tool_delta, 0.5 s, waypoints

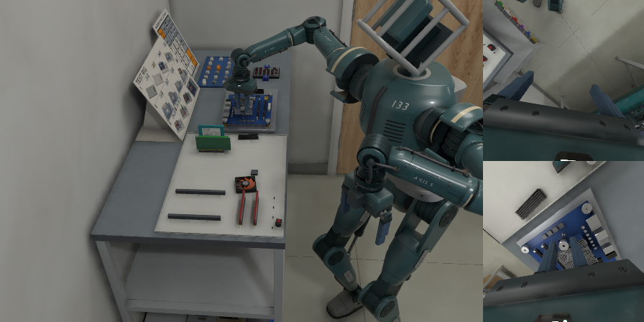R -36 974 1596, 0 100 0, -89 0 45, 26. L 250 802 775, 0 100 0, 50 0 -87, 110. Base. Camera 1916, -3 62 79, 100 4 0

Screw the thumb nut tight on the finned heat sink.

R500500500500500372500 L500500500 B500500500
